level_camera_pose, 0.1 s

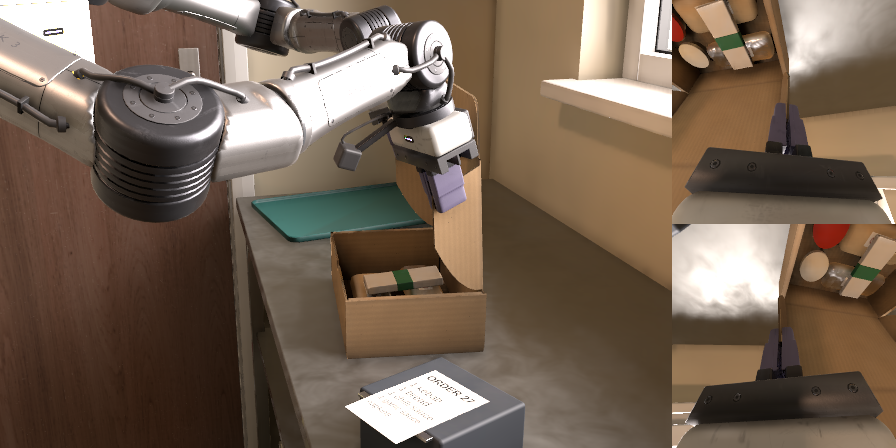R 126 255 884, 28 95 12, -46 2 89, 2. L 102 255 1165, 30 95 -7, 30 -2 95, 2. Base. Camera 466, -1 31 95, 100 2 0
R531564471528595512454502589002 L526564541530595493530498595002 B500500500

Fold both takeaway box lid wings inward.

R529564473533594509469502595000 L524564539535594496515498599000
